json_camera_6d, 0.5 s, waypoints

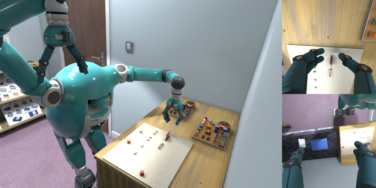R -250 -67 561, -5 92 40, 61 -29 74, 126, tips 0 -75 146, 12 74 147, -12 74 147. L 178 155 1004, -7 92 40, 84 27 -47, 37, tips 0 34 146, 12 -20 147, -12 -21 147. Base. Camera 624, 5 -92 -40
{"right": {"position": [-0.250, -0.067, 0.561], "rotation": [-0.793, -0.280, 0.541, 0.607, -0.286, 0.742], "gripper": 0.126, "thumb": [0.000, -0.075, 0.146], "index": [0.012, 0.074, 0.147], "middle": [-0.012, 0.074, 0.147]}, "left": {"position": [0.178, 0.155, 1.004], "rotation": [0.541, -0.299, 0.786, 0.838, 0.271, -0.473], "gripper": 0.037, "thumb": [0.000, 0.034, 0.146], "index": [0.012, -0.020, 0.147], "middle": [-0.012, -0.021, 0.147]}, "base": [0.000, 0.000, 0.000]}

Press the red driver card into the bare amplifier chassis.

{"right": {"position": [-0.250, -0.067, 0.562], "rotation": [-0.793, -0.280, 0.541, 0.607, -0.287, 0.741], "gripper": 0.126, "thumb": [0.000, -0.075, 0.146], "index": [0.012, 0.074, 0.147], "middle": [-0.012, 0.074, 0.147]}, "left": {"position": [0.155, 0.187, 0.954], "rotation": [0.533, -0.296, 0.793, 0.843, 0.262, -0.469], "gripper": 0.017, "thumb": [0.000, 0.018, 0.145], "index": [0.012, -0.015, 0.146], "middle": [-0.012, -0.015, 0.146]}, "base": [0.000, 0.000, 0.000]}
